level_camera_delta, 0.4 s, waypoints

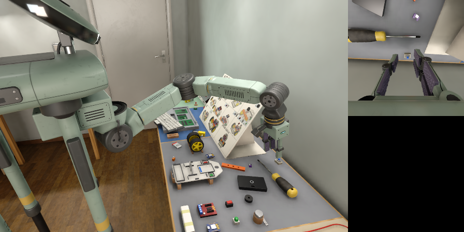R 364 469 619, 23 96 13, -27 -7 96, 38. Base. Camera 555, -2 44 90, 100 5 0

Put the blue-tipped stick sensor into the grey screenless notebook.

R538526520501503502500 B500500500
